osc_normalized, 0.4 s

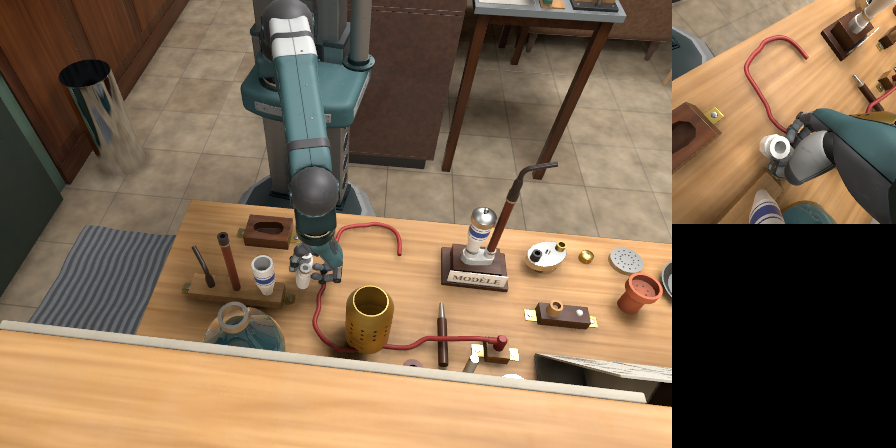R 630 225 57, 15 -58 -80, -20 77 -60, 22, tips 17 35 124, 23 71 99, 5 72 104. Base. Camera 1124 426 832, -62 -16 -77, -26 97 1

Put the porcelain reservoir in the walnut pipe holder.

[-0.147, -0.139, 0.039, 0.001, -0.004, -0.597, 0.85, 0.000, 0.000, 0.000, 0.000, 0.000, 0.000, 0.000, 0.000, 0.000, 0.000, 0.000, 0.000]
